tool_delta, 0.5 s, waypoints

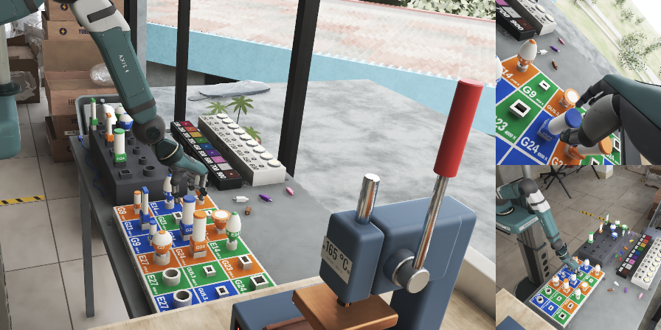R -88 635 1129, 0 100 0, 91 0 41, 32, tips 15 14 125, 16 79 126, 7 44 65. Base. Camera 787, 4 42 90, 100 -10 0

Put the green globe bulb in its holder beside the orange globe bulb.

R528488433500500495507t500495500i500505500m499500509 B500500500
